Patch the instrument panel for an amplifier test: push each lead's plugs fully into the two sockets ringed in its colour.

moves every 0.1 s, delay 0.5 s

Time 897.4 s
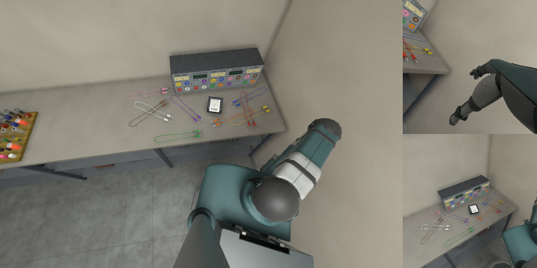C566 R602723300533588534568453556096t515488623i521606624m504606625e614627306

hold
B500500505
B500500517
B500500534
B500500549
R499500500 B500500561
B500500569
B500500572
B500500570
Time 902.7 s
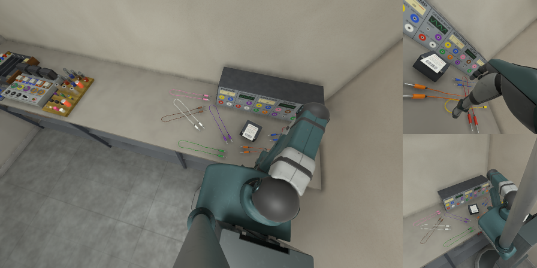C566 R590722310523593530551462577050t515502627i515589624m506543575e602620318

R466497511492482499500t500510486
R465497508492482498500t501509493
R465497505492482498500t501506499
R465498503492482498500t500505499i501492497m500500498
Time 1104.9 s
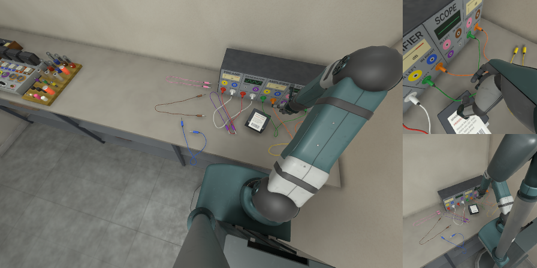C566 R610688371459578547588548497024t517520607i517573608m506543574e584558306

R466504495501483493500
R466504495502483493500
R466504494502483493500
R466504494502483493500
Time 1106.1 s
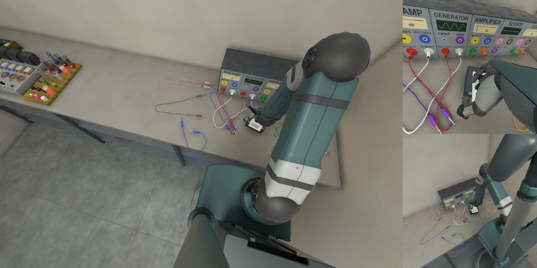C566 R569692360460589521574518564024t517520607i517573608m506543574e566555310

R483531497504487493500
R490534499503492495500
R496531500
R499519499
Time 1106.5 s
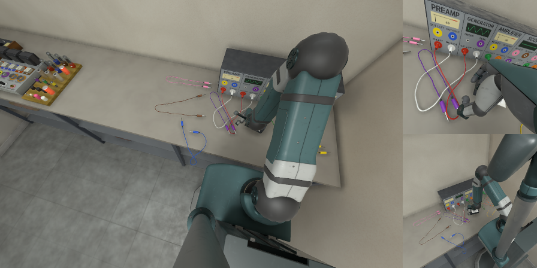C566 R555696357467593514555507583024t517520607i517573608m506543574e558560315

R500506499500500500500
hold
hold
R492505508500500502500
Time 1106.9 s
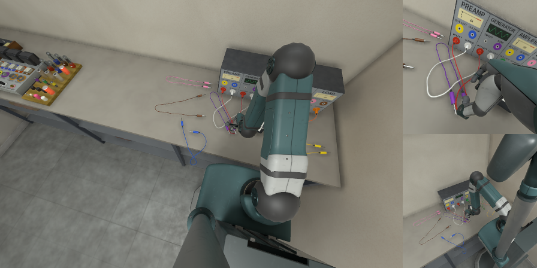C566 R549709356472595513541500591024t517520607i517573608m506543574e555573324

R484511514501499503500
R487519511
R495525504501500501500
R500525500
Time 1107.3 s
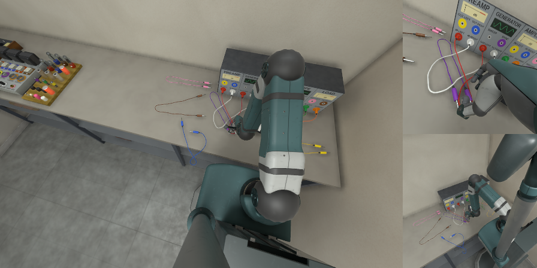C566 R549712356472595513541500591024t517520607i517573608m506543574e555575325

R501522499
R500517499
R500513500
R501509500
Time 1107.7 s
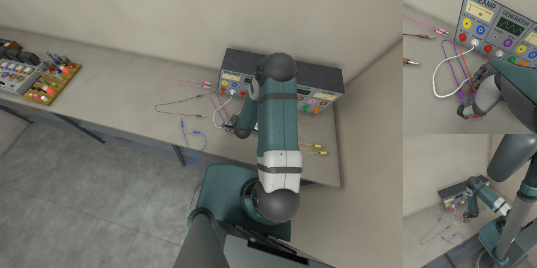C566 R545718359470594513540500591024t517520607i517573608m506543574e552583329

R501507500
hold
hold
Ri500501500
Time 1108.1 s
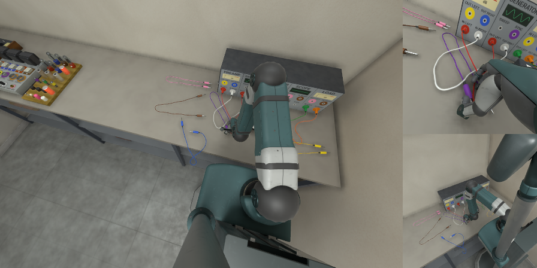C566 R544726359469594514541500591024t517520607i517573608m506543574e552591331

hold
Rt500506500i500494500
Rt501511500i501488500
Rt501512500i501488500
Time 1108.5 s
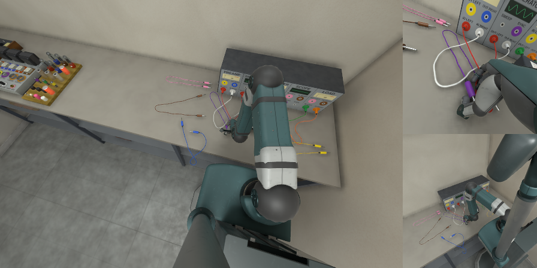C566 R545729360470594514541500591024t517520607i517573608m506543574e552593332

Ri501495500
Rt500501499i500498499
Rt500498498i501495498m500500498
Rt500500498i501493497m500500497
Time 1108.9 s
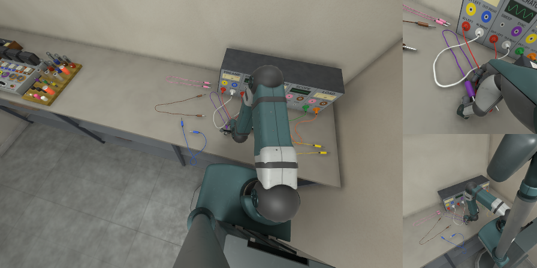C566 R545729359470594514541500591021t517522607i517571608m506543574e552593332

Rt500503498i501492497m500500497
Rt500505499i501493498m500500497
Rt500505499i501494499m500500497
R500500500500499500500m500500497
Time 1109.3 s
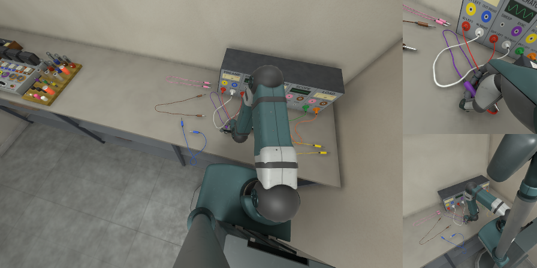C566 R545729359470594514541500591008t518531607i518564608m506543574e552593332

R498500496498494496500i501495499m500500497
R496500493497488492500t500501500m500500497
R495500491497485489500i500496499m500500497
R494500491497485489500m500501499
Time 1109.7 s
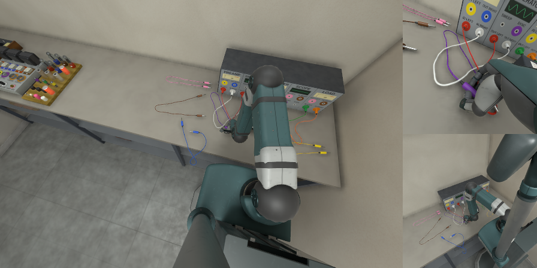C566 R545729359470594514541500591005t518531605i519558606m506543571e552593332

R494501491497484489500m500500501
R494501491498484489500
R495501491499484490500m500500502
R495501492499484490500
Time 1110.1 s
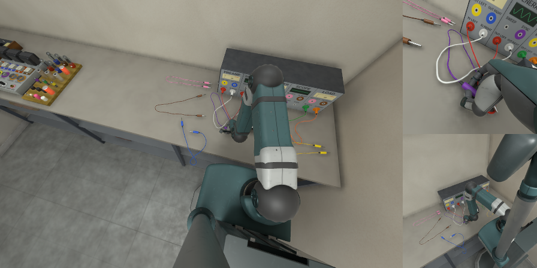C566 R544729358474596509533500594003t518533606i519558608m507544567e551591332

R495501493500484489500t500500499m500500502
R496501493500484490500t500499500i501497499m500500502
R496501493501484490500m500500502
R496501494502484490500m500500502
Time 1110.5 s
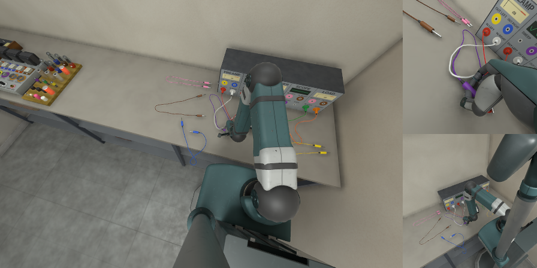C566 R542729354491600501508499600004t518532606i518558608m507544567e548589331

R496501494503484489500m500500502
R497500495503484489500
R497500496504484489500
R497500496505485490500m500500501
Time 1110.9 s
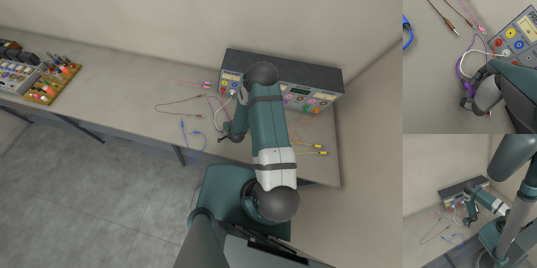C566 R541729351506600501485500599005t518532606i518558608m507544569e546588330

R498500496506485490500
R498500497506485489500
R498500498507486489500
R499500499508486490500
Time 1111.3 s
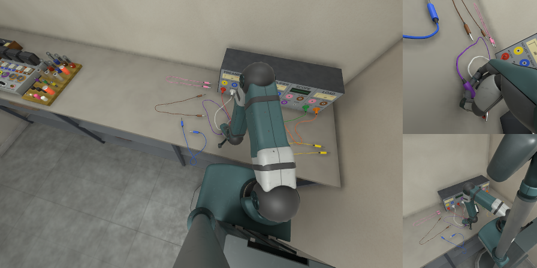C566 R541729349518598507465500594005t518531606i519558608m507544571e544589330

R499500499509487490500
R499500499508488490500
R500500499506493494500
R500501499502497498500
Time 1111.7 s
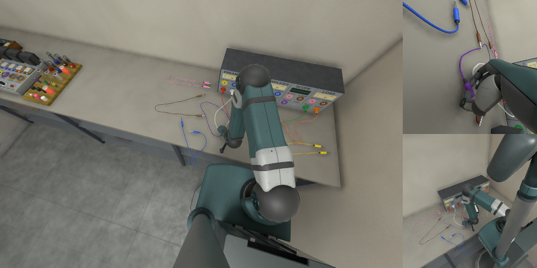C566 R540728348530593520445500584005t518531607i519558608m507544572e541591331

hold
R500500500500500500500
Rt500501499i500497499m500500501
R500501500t500504498i501495498m499500500
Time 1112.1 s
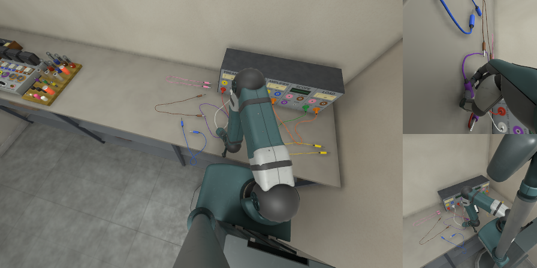C566 R540728349538585537430500572005t518531607i519558608m507544572e539595332

Rt500507497i501492497m500500497
R500501500t500508496i501491496
Rt500509495i501489494m500500497
Rt501511494i502488493m500500497
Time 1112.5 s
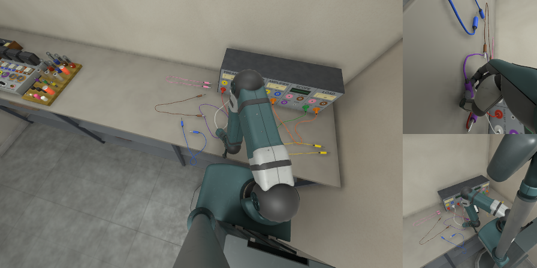C566 R540728348539583540429500570005t518531607i519558608m507544572e539596332

Rt501512493i503487492m500500497
R501500500t501515492i503484491m500500497
R501495499t502516490i504483489m500500497
R501489499t501515491i503484490m500500497
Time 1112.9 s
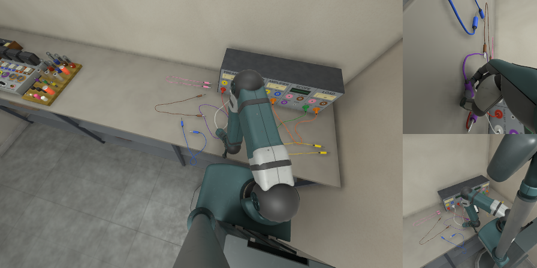C566 R540728349539583540429500570003t518532607i518557608m506544569e539597332

R502482499t501511493i502488493
R504478501500500499500t500507496i501491496m500501498
R506474508499499496500
R510471517498497493500t501506496
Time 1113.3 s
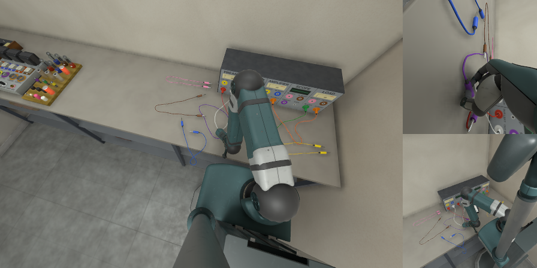C566 R540728348539583540429500570003t518533607i518557608m506544566e539597332

R514469527496496491500i502491495
R517469535495495489500
R522470539495494488500
R527472538494495488500t500508495i502490494
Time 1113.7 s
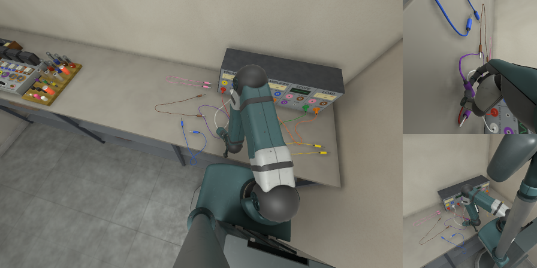C566 R541721348540583540429500570003t518533607i520557608m506544563e540590330

R535475534494496489500t500510494i502488493
R542480529494497490500t501512493i503487492
R548485523493498490500t501513492i503485491
R552490517493498490500t501515491i503484490
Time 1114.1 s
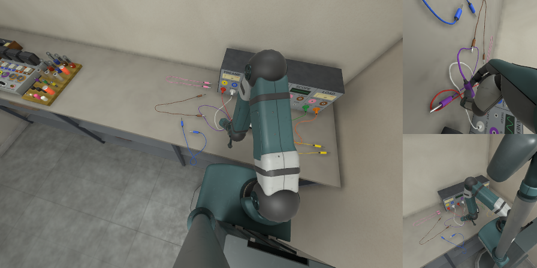C566 R547707361549579538425515565003t518533607i519557609m506545563e546569322

R555493513493498491500t501516490i504483489
R556495511493498492500
R557496507492498492500
R557497503492497493500
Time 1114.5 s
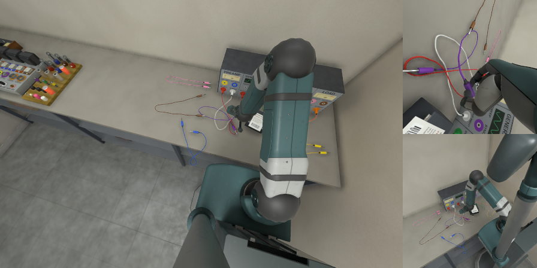C566 R560698373558574535425530559003t518533607i518557608m506545563e553563318

R557499498492497493500
R556502493492497494500
R555504487491497495500t501514491i503484490
R554506483491497495500t502516490i504483489
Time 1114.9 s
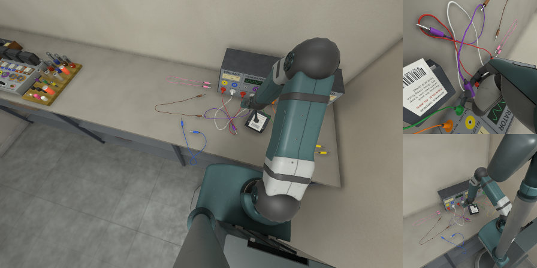C566 R582695379566569530428546552003t518533607i518557608m506545563e564562316

R554511484492496496500t501515491i503484490
R553516490492495497500
R546523503491493497500t501513492i503485491
R537530517492490498500t501515491i503484490
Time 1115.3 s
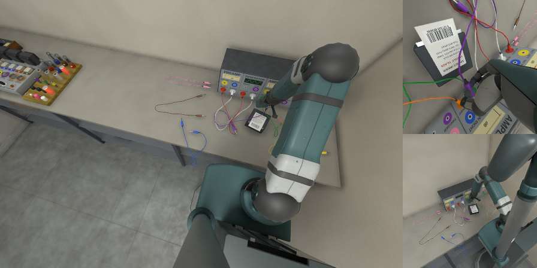C566 R606694379571566525431559543003t518533607i518557608m506545563e575565315

R525534527492487498500t501516490i503483489
R516533532493486498500
R509527529496490499500
R505521523498495499500
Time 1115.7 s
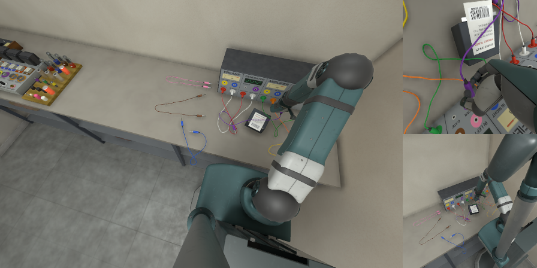C566 R628699373574564521433567531003t518533607i519557608m506545563e586570314

R502512513t502517490i504482489
R501504505
R500499501t502516491i504483490
Rt501512493i503486492m500501499
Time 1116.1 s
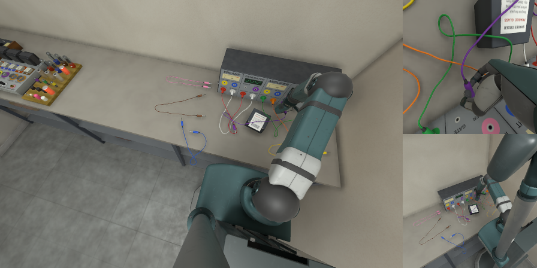C566 R640712383571565526431572510003t518533607i519557608m506545563e593590320

Rt500508495i502490495
R500499503500501500500
R501499506500502501500
R501499507500502501500m500500501
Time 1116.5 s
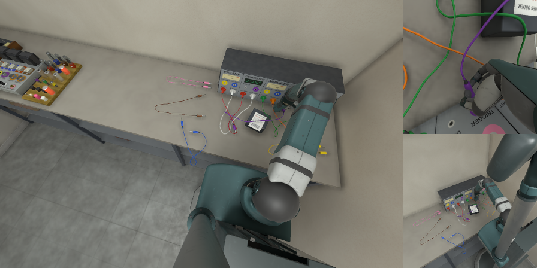C566 R641718390570565528431572506003t518533607i518557609m506545563e593599322

R502500506
R502500505
R502500505
hold
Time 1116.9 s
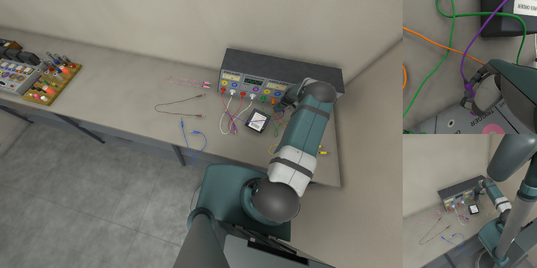C566 R641717390570565528431572507004t518533607i518557609m506546562e593600322

R500500501
hold
hold
R500500502499500500500t501510495i502489494
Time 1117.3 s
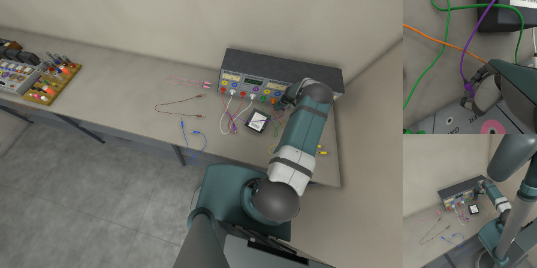C566 R642717393570566526430571508004t518533607i518557609m506546563e593603323

R501500505499500501500t501510494i502488493
R502500507
R502500507
R502500507
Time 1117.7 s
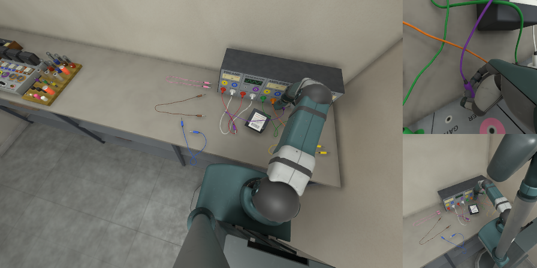C566 R642717393570566526430571508004t518533607i518557609m506546563e593603323

R502500507t501513493i503486492
Rt500515492i503484491
Rt501517490i504482489
Rt501519488i504481487
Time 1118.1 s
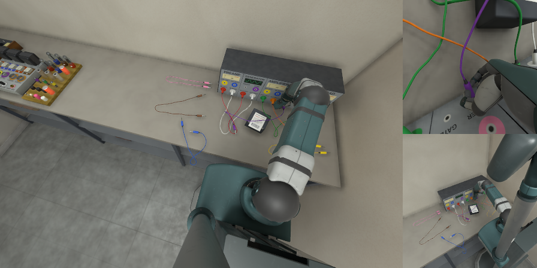C566 R643718395570567525430571507004t518533607i518557609m506546563e593605323

Rt501521487i504479486
Rt501517490i504483489
R500499501t500506497i501494497
R500499500t500499500i500501500
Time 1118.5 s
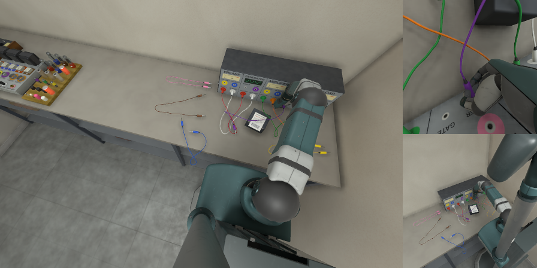C566 R643718397570567525430571507004t519533607i519557609m506546563e593607324

Rt500497500i500503500
R500500499t500495501i499504500
R499500494
R498500489t500498500i500503500
R497500487501501500500t500503498i500503499m500499505
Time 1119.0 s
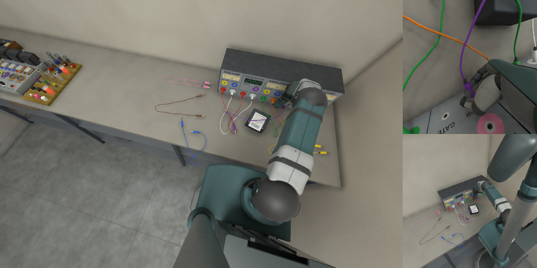C566 R643718397570567526430571507004t519533607i518557609m506546563e593607324

R496500487t499503498i500502499m500498507
Rt499503499m500498507
R499500497500500500500m500499507
hold
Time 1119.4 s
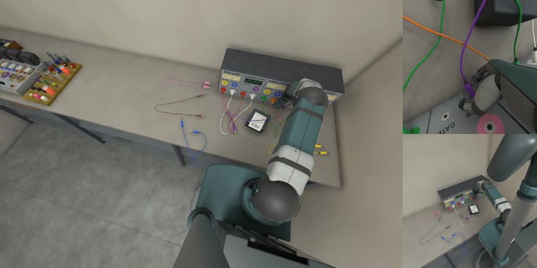C566 R643717396570567526430571507010t519528608i518561609m506546563e593606323

Ri500499500
Rt500504500i501495500m500500502
hold
Rt500504500i501495500
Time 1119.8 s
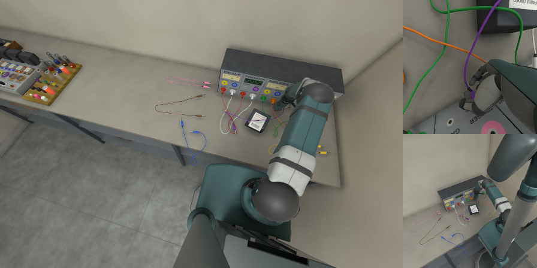C566 R641717391570566526430571509008t518530606i518563608m506544569e593601323

Ri500495500
Rt500502500i500495500
Ri500495500
Rt500497499i501495499
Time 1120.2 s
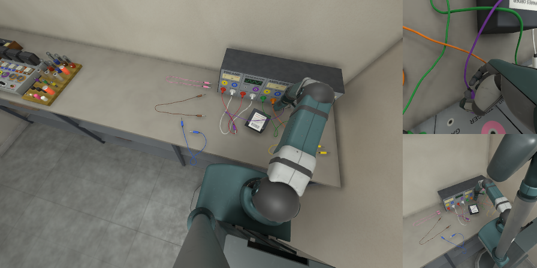C566 R641717391570566526430571509006t518532607i518562608m506543574e593601323

Rt500503497i501495497m500500499
Rt501509495i502491494m500500497
Rt501514493i502489492
R500500500m500500497
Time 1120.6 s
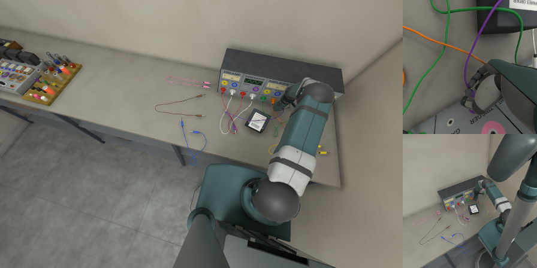C566 R641717391570566526430571508000t518535607i519556608m506543574e593601323

R501500502t501513493i502489493m500500497
R502500505m500500497
R503499508m500500497
R503499510m500500497
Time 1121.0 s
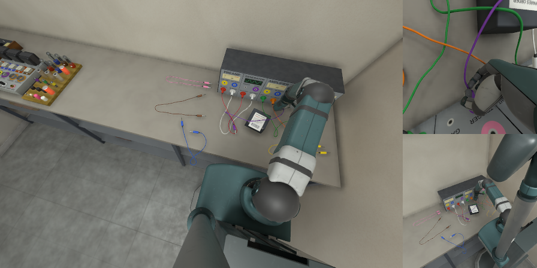C566 R641717391570566526430571509000t518535606i519552607m506543573e593601323

R504499511
R504499512m500500497
R504499512
R503499511
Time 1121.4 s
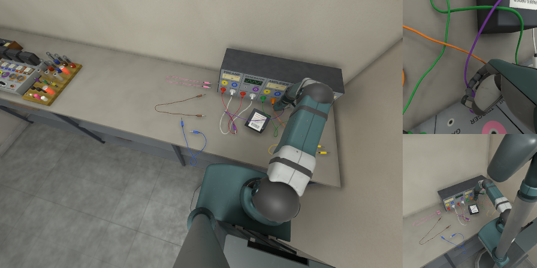C566 R642718392570566525430571508000t518536605i519552607m507543569e593602323

R503498510501499499500m500501498
R503498510
hold
hold
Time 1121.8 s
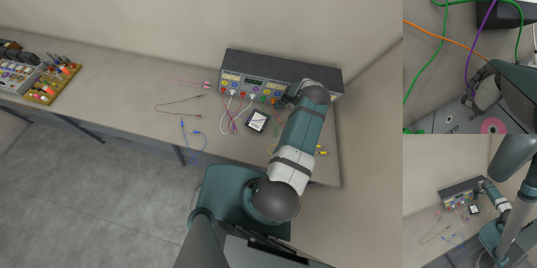C566 R643718395570566525430571508000t519537605i519552607m507543566e593605324

R502498507t499510496i502491495
R501498504t498503499i500500498m500500504
R500498502t498494502i499510500m500499509
R499498500t498491502i498513500
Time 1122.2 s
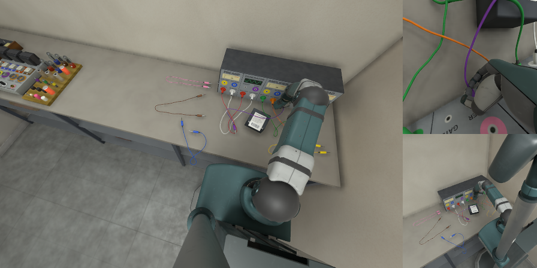C566 R643718396570566526430571508000t520537604i519552607m507544563e593606324

R499499499t497490502i498513501m500500504
R499498498t497492501i499507501m500500502
R494494495t498496500i500502500m500500503
R490490493t499500500
R492492495t500502500i500499500
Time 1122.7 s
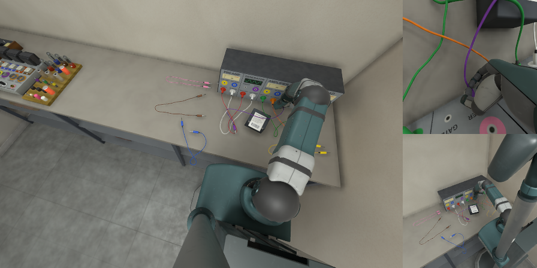C566 R643718395570566526430571508000t520536605i519555606m507544567e593604324

R497497498
hold
R499500500499499500500
hold
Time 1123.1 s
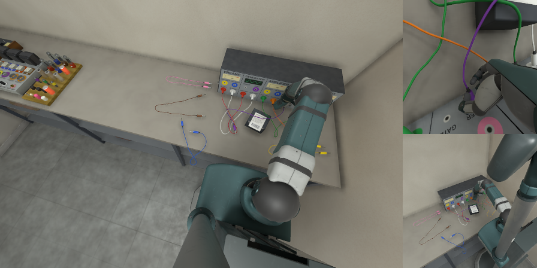C566 R641716394570566527430571508014t517526607i517567608m507543573e592601323

R499500500500500500500
R499499500t500494500i499507501
R497493499i499508500
R495485497i499508500
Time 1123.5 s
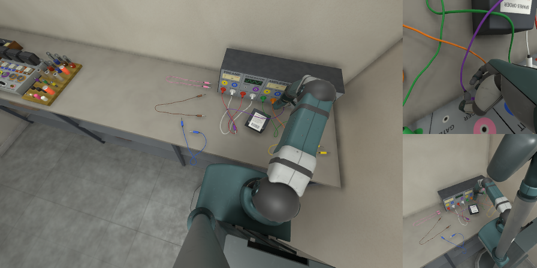C566 R639715392570566527430571508012t517528607i517566608m507543575e592598323

R495478497
R497471498
R497463499503504500500
R495458499506508500500i500498500
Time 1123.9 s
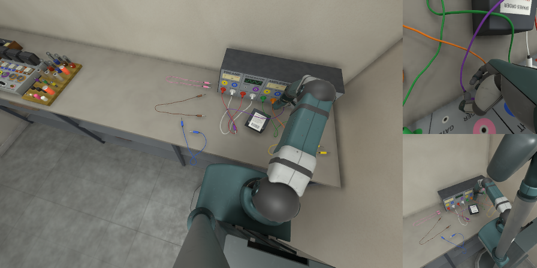C566 R639714392570566527430571508013t517527607i517567608m507543575e592598323

R483459494508511501500
R469465488509511502500
R458479484510510503500i500499500
R452492482511509503500
